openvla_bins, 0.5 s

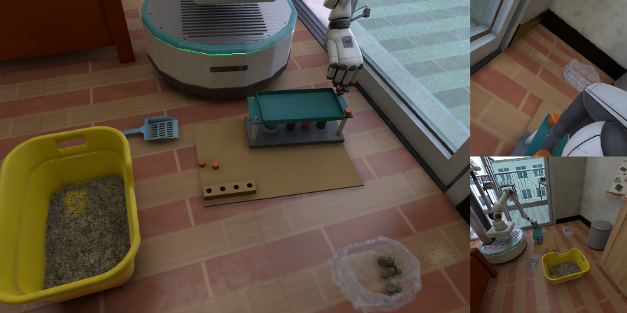R 374 -250 1136, -3 65 76, 23 74 -63, 8, tips 20 46 176, 22 87 178, 9 63 94, -15 59 84, -31 57 76. Base. Camera 895, 4 -62 -78

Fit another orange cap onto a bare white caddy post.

124 126 127 127 143 147 0 128 128 128 128 128 128 128 128 128 128 128 128 128 128 128 128 128 128
